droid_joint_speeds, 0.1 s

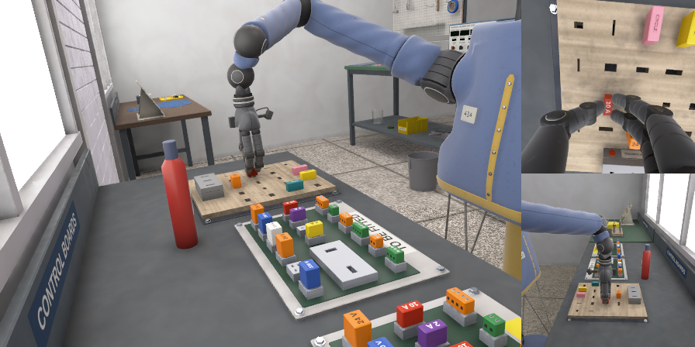R joints 132 44 -127 113 -73 23 59, 703 -304 995, 0 0 -100, -7 100 0, 8, tips 0 -16 176, 15 15 178, -15 15 178. Torso joints 577. Base. Camera 932 838 1330, -21 -93 -30, -96 25 -11

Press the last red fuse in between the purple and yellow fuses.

[0.09, -0.03, 0.01, -0.05, -0.05, 0.11, -0.04, 1.00, 0.000, 0.000, 0.000, 0.000, 0.000, 0.000, 0.000, 0.000, 0.000, -0.002, 0.000, 0.000, 0.00]
